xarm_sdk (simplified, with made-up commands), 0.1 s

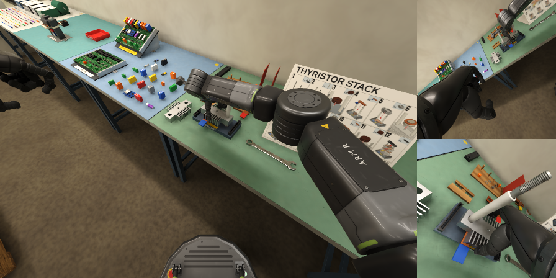R 638 -29 71, -5 -8 -100, 81 -59 1, 87, tips 15 -1 125, 24 103 125, 7 99 126, -10 43 56, -22 42 50. L 406 401 318, 0 0 -100, -82 57 0, 30, tips 16 -16 107, 16 -78 108, 6 -44 74, -10 -40 66, -21 -39 59. Base. Head 0 48. Camera 105 3 562, 62 0 -79, 0 -100 0
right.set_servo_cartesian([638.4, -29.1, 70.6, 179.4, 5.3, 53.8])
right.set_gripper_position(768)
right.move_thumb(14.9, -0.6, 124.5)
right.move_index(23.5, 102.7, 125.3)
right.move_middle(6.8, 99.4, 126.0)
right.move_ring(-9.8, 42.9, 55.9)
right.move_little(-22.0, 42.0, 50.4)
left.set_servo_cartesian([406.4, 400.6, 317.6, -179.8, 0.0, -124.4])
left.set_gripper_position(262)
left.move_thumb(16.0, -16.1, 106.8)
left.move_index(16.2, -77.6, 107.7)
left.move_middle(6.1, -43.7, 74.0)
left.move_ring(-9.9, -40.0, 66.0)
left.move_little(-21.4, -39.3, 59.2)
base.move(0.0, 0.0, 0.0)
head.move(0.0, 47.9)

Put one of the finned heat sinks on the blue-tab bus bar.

right.set_servo_cartesian([638.5, -29.3, 70.5, 179.3, 5.3, 53.8])
right.set_gripper_position(644)
right.move_thumb(14.4, 6.9, 125.0)
right.move_index(23.0, 100.2, 126.3)
right.move_middle(6.8, 94.4, 126.0)
right.move_ring(-10.0, 42.2, 55.8)
right.move_little(-21.4, 41.6, 50.5)
left.set_gripper_position(265)
left.move_thumb(15.9, -15.9, 106.6)
left.move_index(16.3, -77.5, 107.6)
left.move_middle(6.1, -43.7, 74.1)
left.move_ring(-9.9, -39.8, 65.4)
left.move_little(-21.3, -39.3, 59.2)
base.move(0.1, 0.0, 0.0)
head.move(0.1, 48.0)
